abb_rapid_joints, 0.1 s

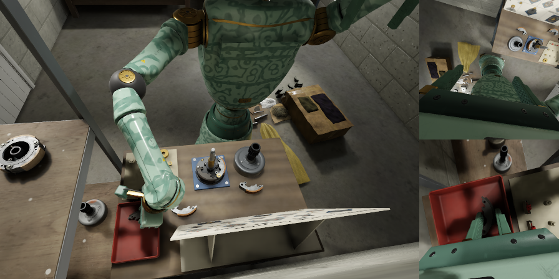R joints 98 40 -105 64 -139 103 85, 604 -426 877, -1 -42 -91, -100 0 1, 28. L joints 161 28 -103 86 -93 140 -173, 374 139 1322, 3 -1 -100, 0 -100 1, 110. Torso joints 280. Base. Camera 781 -286 1527, -55 12 -83, 14 99 6
T_ROB_R: MoveAbsJ [97.5,40.1,-105.1,63.9,-139.1,103.2,84.8], vmax, fine, tool0;
T_ROB_R: g_MoveTo 27.7;
T_ROB_L: MoveAbsJ [160.8,27.9,-102.9,85.8,-92.5,140.4,-172.9], vmax, fine, tool0;
T_ROB_L: g_MoveTo 110.0;
Set_torso [280.2];
Set_base [0.0,0.0,0.0];

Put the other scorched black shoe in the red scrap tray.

T_ROB_R: MoveAbsJ [97.6,40.3,-105.2,64.2,-139.2,103.3,84.9], vmax, fine, tool0;
